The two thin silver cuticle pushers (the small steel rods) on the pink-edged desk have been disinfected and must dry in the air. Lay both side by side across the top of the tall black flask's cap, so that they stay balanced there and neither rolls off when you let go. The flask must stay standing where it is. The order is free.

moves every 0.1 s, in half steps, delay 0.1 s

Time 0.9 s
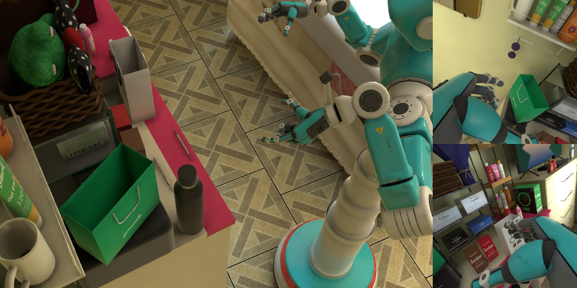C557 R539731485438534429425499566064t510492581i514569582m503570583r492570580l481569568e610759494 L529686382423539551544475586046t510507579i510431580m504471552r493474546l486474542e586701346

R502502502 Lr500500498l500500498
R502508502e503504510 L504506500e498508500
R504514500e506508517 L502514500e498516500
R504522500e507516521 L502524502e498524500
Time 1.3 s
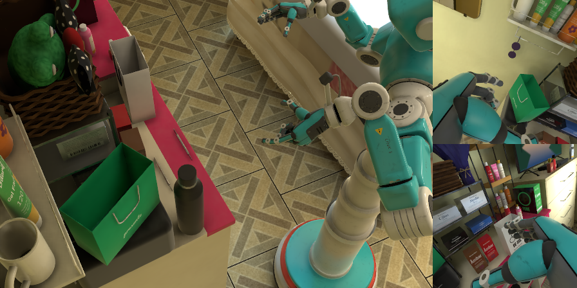C557 R539732485438534429425499566064t510492581i514569582m503570583r492570580l481569568e611760496 L529688382423539551544475586046t510507579i510431580m505471549r493474545l486474540e585702346

R502528502e506522519 L504530501r500500499e498532500
R502536502e506530517 L504538500e500538500
R502544502e508534515 L504544500e502542500
R504550501e512538513 L504550500e506544499
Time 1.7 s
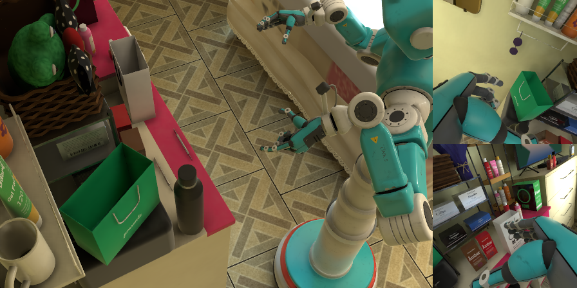C557 R539739485438534429425499566064t510492581i514569582m503570583r492570580l481569568e612764499 L528694382423539551544475586046t510507579i510431580m505471549r493474544l486474540e586708346

R504552501e511540511 L504554500e510544499
R504550501e507540509 L504550501e506544499
R502544500e501540510 L504544501e500544500
R502542500e499538510 L502542500e496544500
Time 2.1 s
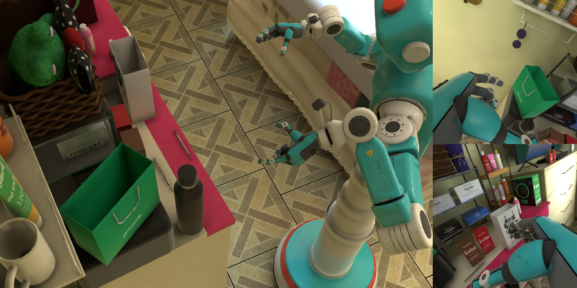C557 R539749485438534429425499566064t510492581i514569582m503570583r492570580l481569568e615772501 L529705382423539551544475586046t510507579i510431580m505471549r493474544l486474540e588717345

R502542502e499538508 L502542500e498544500
R502542502e501540508 L504542500e500542500
R502544502e501540508 L504544500e500542500
R504542500e499540508 L502542500e498542500
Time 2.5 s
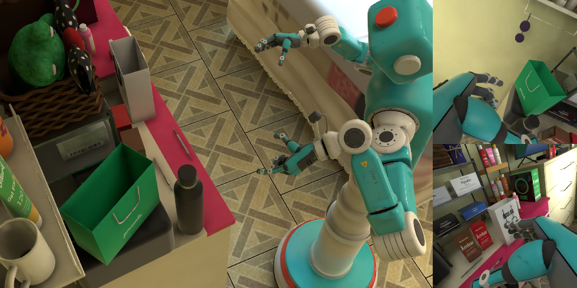C557 R539760485438534429425499566064t510492581i514569582m503570583r492570580l481569568e615782503 L528715382423539551544475586046t510507579i510431580m505471549r493474544l486474540e588728346

R504544500e499540506 L502544502e498542502
R502542502e499540506 L504542501e498542502
R502544502e501540506 L504544500e500544500
R502542502e499540506 L502544500e500542500
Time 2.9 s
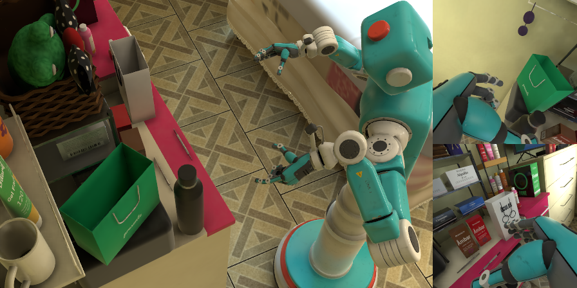C557 R539769485438534429425499566064t510492581i514569582m503570583r492570580l481569568e616791504 L528725382423539551544475586046t510507579i510431580m505471549r493474544l486474540e588737346

R502542500e499540506 L502542500e498542502
R502540500e497538506 L504540501e496542502
R502540500e497538506 L504540501e498540502
R502542502e501540506 L502542500e500542502
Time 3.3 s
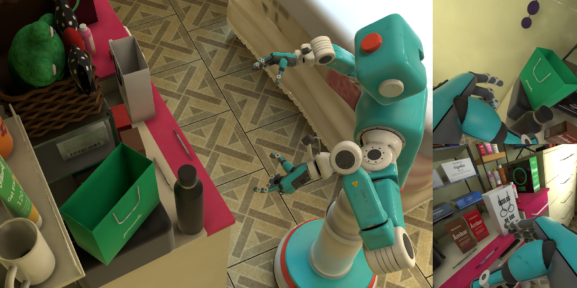C557 R538777485438534429425499566064t510492581i514569582m503570583r492570580l481569568e616799506 L528733382423539551544475586046t510507579i510431580m505471549r493474544l486474540e589745346

R504542501e501540506 L502542500e500542502
R504544501e501542506 L504544500e500542502
R502542500e497542506 L504542500e498544502
R502544500e497542506 L502544500e498544502
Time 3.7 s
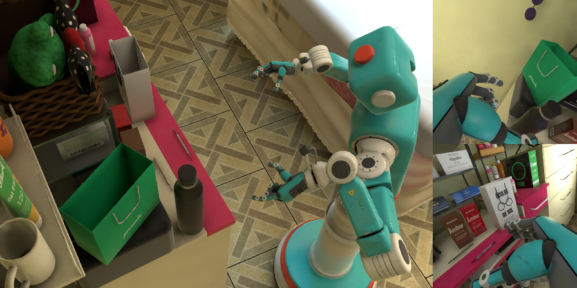C557 R539787485438534429425499566064t510492581i514569582m503570583r492570580l481569568e616808507 L528742382423539551544475586046t510507579i510431580m505471549r493474544l486474540e589754346

R502544500e499542506 L502544500e498544502
R502544502e499542504 L504544501e500542502
R502542502e499540504 L504542501e500542502
R502544502e500540504 L502544500e502542502
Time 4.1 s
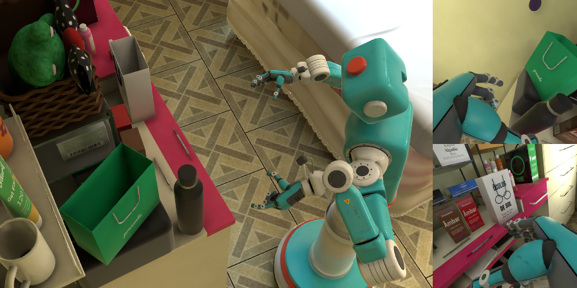C557 R539796485438534429425499566064t510492581i514569582m503570583r492570580l481569568e616816508 L528752382423539551544475586046t510507579i510431580m505471549r493474544l486474540e590763346

R502544500e499540504 L502542500e500542502
R502546500500500498500e497542504 L504542500e500542502
R500550500498500496500e496544502 L504542500e500542502
R498552502498500496500e496544500 L502542500e500542502
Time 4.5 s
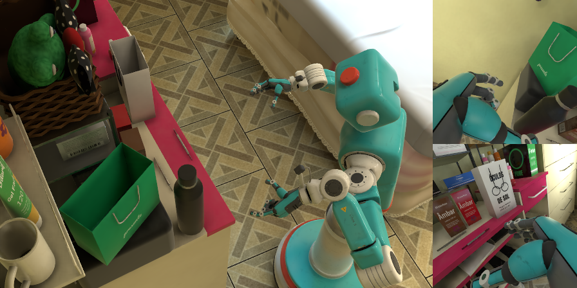C557 R538804485438535429425500566064t510492581i514569582m503570583r492570580l481569568e616823509 L528760382423539551544475586046t510507579i510431580m505471549r493474544l486474540e591770347

R498550502e496544500 L502540500e500540502
R498548502500500498500e494544503 L504540500e500540502
R498546502500500496500e492544503 L504536500e500540504
R498540500e489540505 L504530500e497536504
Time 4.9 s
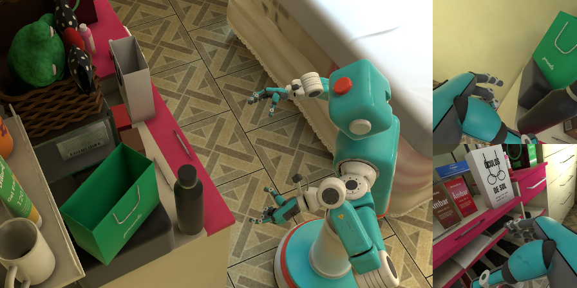C557 R537816485439535429425503566064t510492581i514569582m503570583r492570580l481569568e615834509 L529769382423539551544475586046t510507579i510431580m505471549r493474544l486474540e592781347

R500530500500500498500e491532505 L504524500e499528504
R502520500e496520502 L504516500e500516502
R502510502e498510500 L504508500e502506502
hold
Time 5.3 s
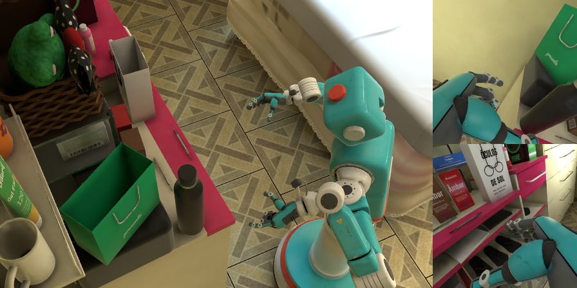C557 R537821485440536429425503566064t510492581i514569582m503570583r492570580l481569568e614839510 L529772382423539551544475586046t510507579i510431580m505471549r493474544l486474540e592785348

hold
R502500500
Le481510496
Le459524493
Le441530495
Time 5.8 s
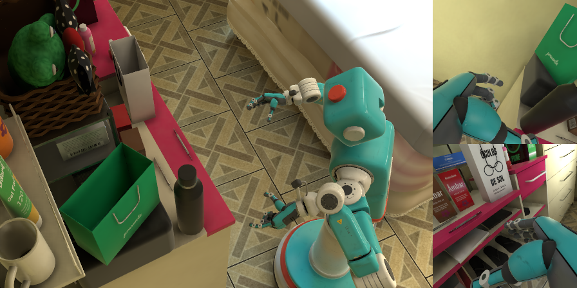C557 R537821485439536429425503566064t510492581i514569582m503570583r492570580l481569568e614839510 L529773382423539551544475586046t510507579i510431580m505471549r493474544l486474540e589787347

Le441528499
Le450520504
Le460518503
Le468512504
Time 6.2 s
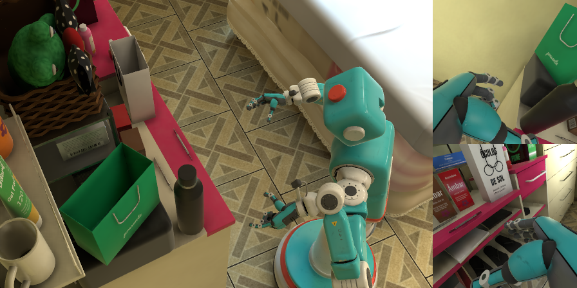C557 R537821485440536429425503566064t510492581i514569582m503570583r492570580l481569568e615839509 L529773382423539551544475586046t510507579i510431580m505471549r493474544l486474540e581791347

hold
Le480504502
L502498502
Le482502502
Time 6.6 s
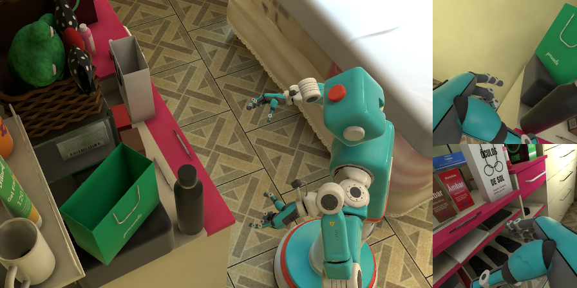C557 R537821485440536429425503566064t510492581i514569582m503570583r492570580l481569568e615839510 L529773382423539551544475586046t510507579i510431580m505471549r493474544l486474540e575794348

hold
Le492502501
L499502506498502500500t500495498i500508495
L494506515494502499500t500488493i500511493
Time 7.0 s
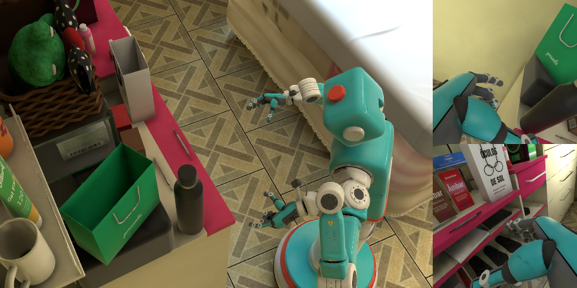C557 R537821485440536429425503566064t510492581i514569582m503570583r492570580l481569568e614839510 L529773382423539551544475586046t510507579i510431580m505471549r493474544l486474540e574794348

L482514534487506496500i500511493
L469524556479512493500t500490494i500509496e458478517
L459532574473514491500t500490498i500509499e445472527
L454536584470516490500t500493499i501510500e438462538
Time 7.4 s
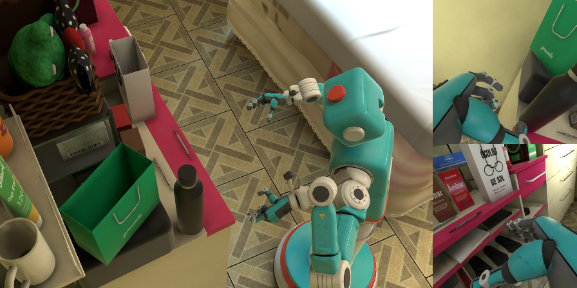C557 R537821485440536429425503566064t510492581i514569582m503570583r492570580l481569568e615839509 L523777390428548550548483586026t510494572i510445573m505471549r493474544l486474540e566790352

L449538591468518488500i501505500e433458549
L447538591468518488500i500504500e429466559
L449540591468518490500i500502500e428478567
L449542593472518489500e434482573
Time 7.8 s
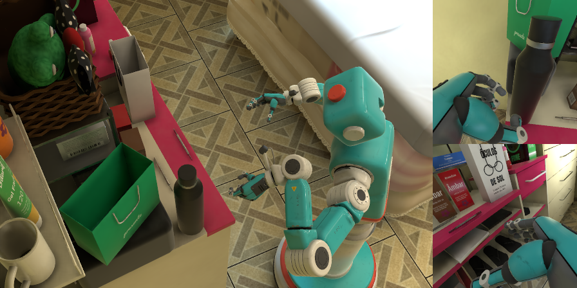C557 R537821485439536429425503566064t510492581i514569582m503570583r492570580l481569568e615839509 L513785409439564546558497582016t510488572i511453573m505471549r493474544l486474540e552783363

L449542593477520491500t500498500e441492576
L449542591479520493500t501494499i501506498m500500499r500499499l501500499e449496577
L449542589483520494500t501496500i500501500m499500500
L449542589487522496500t501495499i501504498
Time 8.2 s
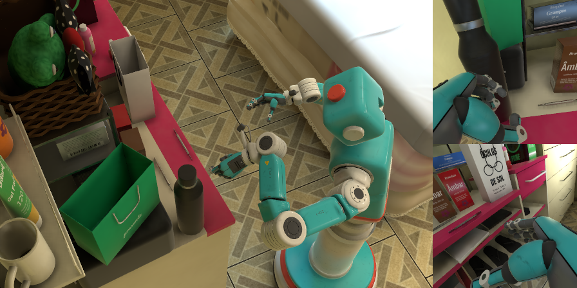C557 R537821485439536429425503566064t510492581i514569582m503570583r492570580l481569568e615839509 L502795428449576541568506573011t511485572i511456572m505471549r493474543l486474539e541782379

L447544589489522495500t500500501i499497501m500500501
L447546589491522495500r500500501
L450546585495522495500
L454550580495522495500i500499500
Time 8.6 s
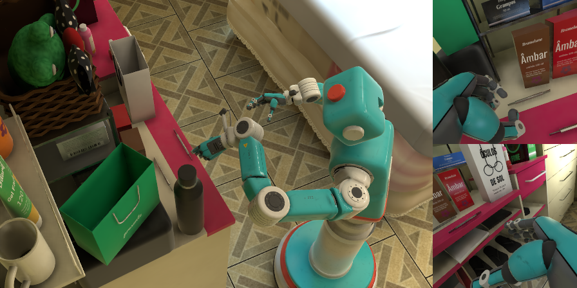C557 R537821485439536429425503566064t510492581i514569582m503570583r492570580l481569568e615839509 L491804447459581542579509561011t511484572i511455573m504471549r493473543l486474539e535785395

L458554570493518493500
L465560557491514489500
L473564542490510485500
L481568529490508483500
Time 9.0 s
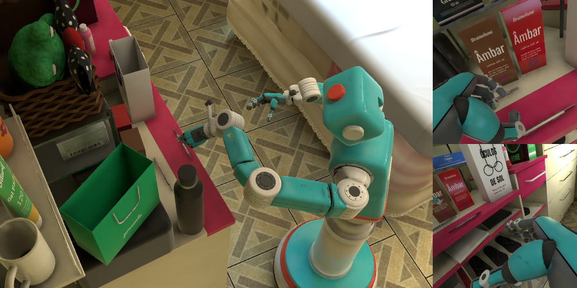C557 R537821486439536429425503566064t510492581i514569582m503570583r492570580l481569568e615839509 L483815459468585542586507551012t511484573i511454573m504471549r493473544l486474539e534790406

L488560516490506483500
L493546509492504487500
L499528504495502493500
hold
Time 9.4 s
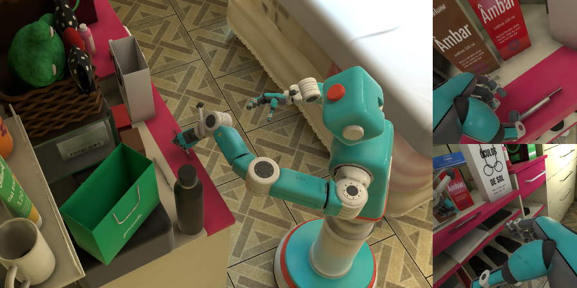C557 R537821486439536429425503566064t510492581i514569582m503570583r492570580l481569568e615839509 L480828464481591536589500546012t511484573i511454573m504471549r493473544l486474539e536796417

hold
hold
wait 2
L505498493
hold
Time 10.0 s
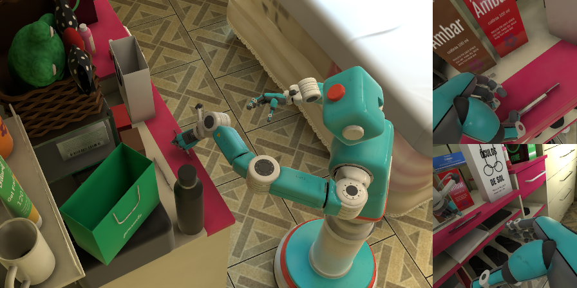C557 R537821486440536429425503566064t510492581i514569582m503570583r492570580l481569568e615839509 L480829465481591536589500546012t511484573i511454573m504471549r493473544l486474539e536796417

hold
L503498496
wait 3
L504502500500498500500
L504508500
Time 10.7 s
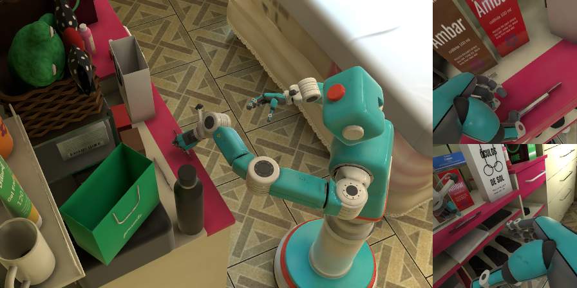C557 R537821486440536429425503566064t510492581i514569582m503570583r492570580l481569568e615839509 L480829464481591536589500546012t511484573i511454573m504471549r493473544l486474539e536796417

L504510500500498500500
L504510498
L504508498500498500500
L504508500
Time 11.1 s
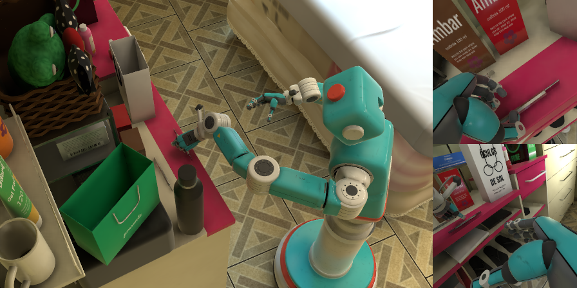C557 R537821486440536429425503566064t510492581i514569582m503570583r492570580l481569568e615839509 L480831465481592535588500548012t511484573i511454573m504471549r493473544l486474539e536798418

L504508500500498500500
L504508498
L503508496
L504510498
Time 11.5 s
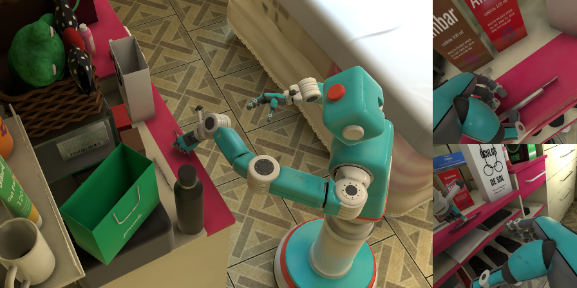C557 R537821486440536429425503566064t510492581i514569582m503570583r492570580l481569568e615839509 L480833465480592535587500549012t511484573i511454573m504471549r493473544l486474539e536799419

L504510498
L504508498
L503506496
L503506496
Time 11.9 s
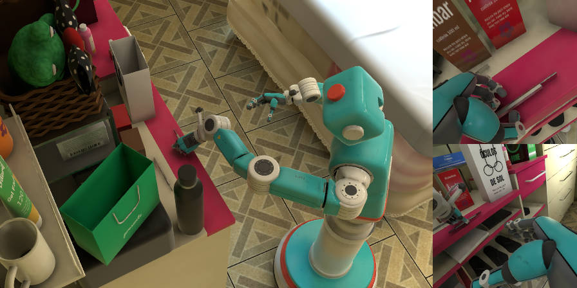C557 R537821486440536429425503566064t510492581i514569582m503570583r492570580l481569568e615839509 L480835465480592535587500549012t511484573i511454573m504471549r493473544l486474539e536800419

L503506496
L504506498
L504504498
L503506496
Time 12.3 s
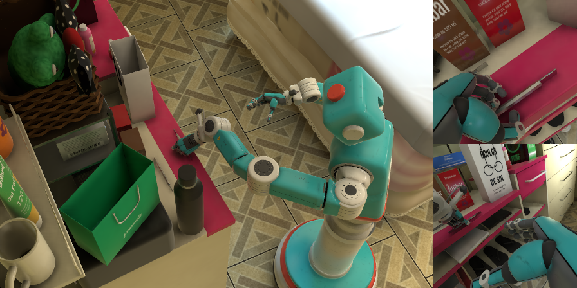C557 R537821486439536429425503566064t510492581i514569582m503570583r492570580l481569568e615839509 L480836465480592535587500548011t511484572i511454573m504471549r493473544l486474539e537800419

L503498496
hold
hold
hold
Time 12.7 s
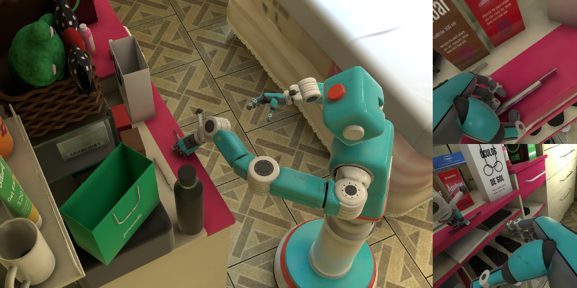C557 R537821486440536429425503566064t510492581i514569582m503570583r492570580l481569568e615839509 L480836465480592535587500549011t511484572i511454573m504471549r493473544l486474539e536800419

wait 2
Lt500499500i500501500
Lt500495500i500505500
hold
Li500505500
Lt500498500i500505500
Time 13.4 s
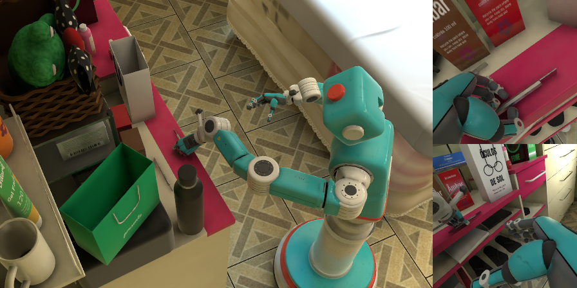C557 R537821486440536429425503566064t510492581i514569582m503570583r492570580l481569568e615839509 L480836465480592535587500549005t511480572i511459573m504471549r493473544l486474539e536800419

Li500505500
Lt500503500i501505500
Li501505500
L504500498i501505500
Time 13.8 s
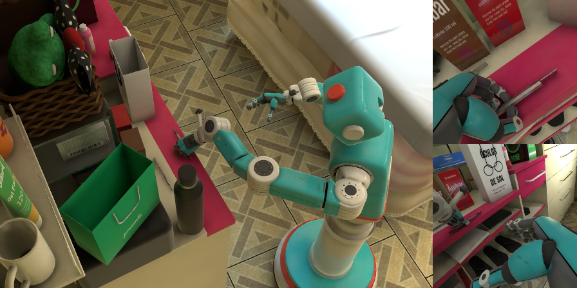C557 R537821486440536429425503566064t510492581i514569582m503570583r492570580l481569568e615839509 L480836465480592535587500549003t511481572i512464573m504471549r493473544l486474539e536800419

Lt500495498i500503498m500500499r500500499
L503502496i500502498m500500498r500500498l500500499
L503502496t500493499i500502498l500500498
L503502496m500500498r500500498
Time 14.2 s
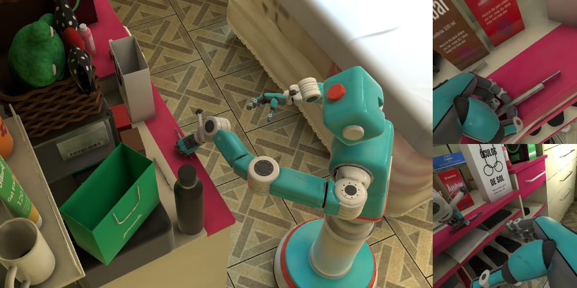C557 R537821486439536429425503566064t510492581i514569582m503570583r492570580l481569568e615839509 L480836465480592535587500548001t511479571i512465573m504471548r493473542l486474538e536801419

L503502496502498500500t500496500m500500498r500500498
hold
L501502496500500500500m500500498
hold
Lt500496499r500499499l500499499
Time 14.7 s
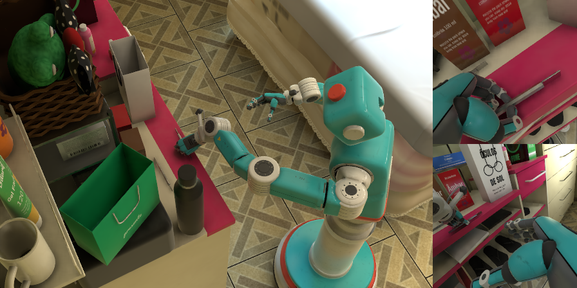C557 R537821486440536429425503566064t510492581i514569582m503570583r492570580l481569568e615839509 L480836465480591535587500549001t512479572i512465573m505471545r493473540l486473536e536801419

Li501504498
hold
L504496498
L504488498
L503476496
L503460494500500502500
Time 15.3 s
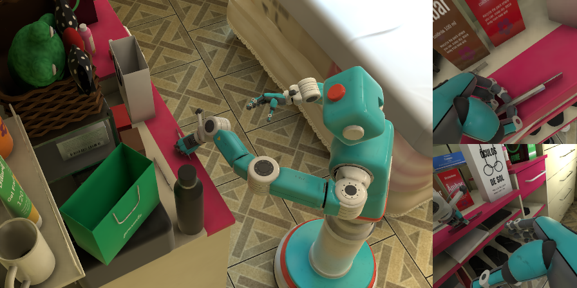C557 R537821486440536429425503566064t510492581i514569582m503570583r492570580l481569568e615839509 L480835465480592535587500549001t511479572i513465573m504471545r493473540l486473536e536800419

L505446491502500504500
L507432479505498509500
L510418467508496517500
L512408454509494525500
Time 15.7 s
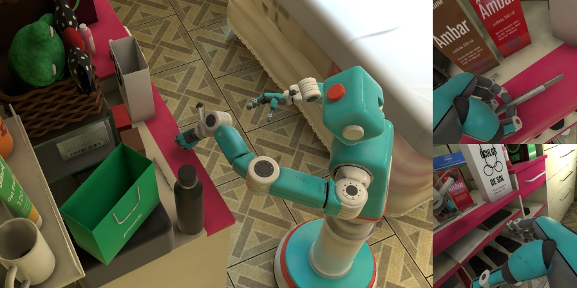C557 R537821486440536429425503566064t510492581i514569582m503570583r492570580l481569568e615839509 L480823463476590537587503550001t511479572i513465573m504471545r493473540l486473536e535794412

L514404448511494527500e496460432
L513402446511496527500
L511400446509496523500
L510400448504496518500
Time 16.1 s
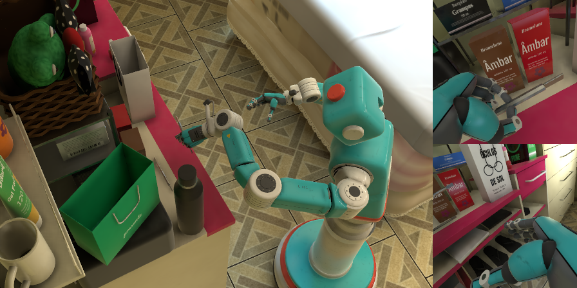C557 R537821485440536429425503566064t510492581i514569582m503570583r492570580l481569568e615839509 L482803453458580542583515553001t511479572i513465573m504471545r493473540l486473536e535786398

L510400452500498514500
L509398457497498508500e516454484
L509396457495498505500
L509396457492498503500
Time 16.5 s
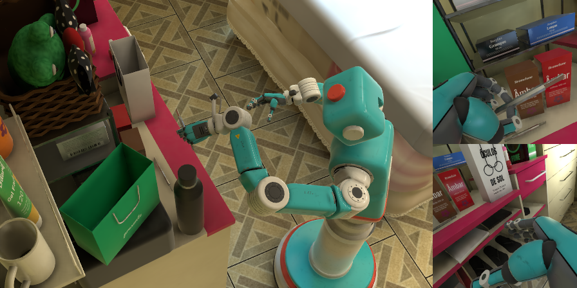C557 R537821485440536429425503566064t510492581i514569582m503570583r492570580l481569568e615839509 L483782443451577541581522555001t511479572i513465573m504471545r493473540l486473536e538777393

L508402453492500501500
L507414441492500497500
L507430429491502493500
L508452420491502491500
